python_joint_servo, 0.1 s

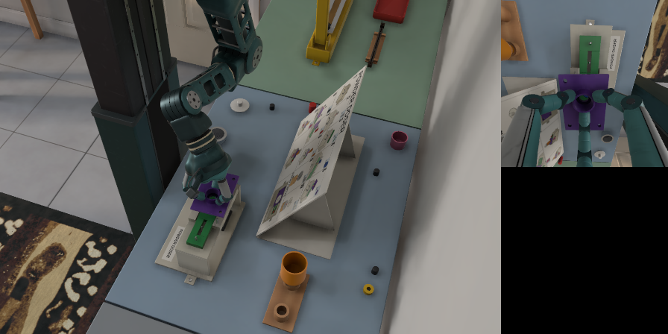R joints 97 -29 138 38 -92 118, 132 -155 172, 1 0 -100, -89 46 -1, 30, tips 0 -25 151, 20 11 151, -20 11 151. Torso joints 786. Base. Camera 452 -787 1159, -21 58 -78, 94 34 0
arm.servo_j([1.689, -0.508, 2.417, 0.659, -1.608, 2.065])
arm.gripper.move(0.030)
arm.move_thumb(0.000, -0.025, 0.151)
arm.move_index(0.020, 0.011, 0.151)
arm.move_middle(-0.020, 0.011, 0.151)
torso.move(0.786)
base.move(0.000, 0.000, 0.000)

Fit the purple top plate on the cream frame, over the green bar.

arm.servo_j([1.702, -0.522, 2.376, 0.638, -1.557, 2.039])
arm.gripper.move(0.015)
arm.move_thumb(0.000, -0.014, 0.147)
arm.move_index(0.008, 0.001, 0.145)
arm.move_middle(-0.008, 0.001, 0.144)
